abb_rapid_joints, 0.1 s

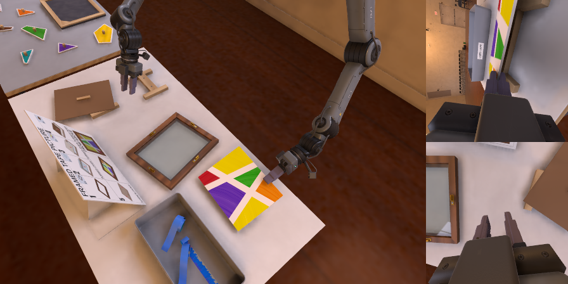R joints 9 44 -27 92 -47 -42 72, 478 -329 148, 37 6 -93, 15 -99 0, 30. L joints -10 29 -12 67 -12 19 -71, 465 345 74, 86 -32 -40, -38 13 -92, 5. Torso joints 618. Base. Camera 1004 425 960, -51 -31 -80, -57 82 4
T_ROB_R: MoveAbsJ [8.7,44.5,-27.1,92.0,-46.9,-42.1,71.6], vmax, fine, tool0;
T_ROB_R: g_MoveTo 30.1;
T_ROB_L: MoveAbsJ [-10.4,28.6,-12.1,67.0,-11.9,19.2,-70.7], vmax, fine, tool0;
T_ROB_L: g_MoveTo 4.7;
Set_torso [617.5];
Set_base [0.0,0.0,0.0];

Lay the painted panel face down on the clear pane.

T_ROB_R: MoveAbsJ [8.7,44.4,-27.1,92.0,-46.9,-42.2,71.6], vmax, fine, tool0;
T_ROB_L: MoveAbsJ [-16.5,31.4,-7.6,79.8,-13.6,11.4,-68.3], vmax, fine, tool0;
T_ROB_L: g_MoveTo 0.0;
Set_base [-0.2,0.0,0.0];
